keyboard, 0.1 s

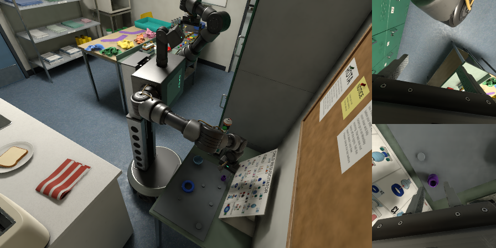R 334 993 612, 0 100 0, -76 0 65, 43. L 68 445 1335, 0 99 16, -97 -4 24, 110. Base. Camera 1807, 6 69 72, 100 -9 0

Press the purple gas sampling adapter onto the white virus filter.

R> f1 s1
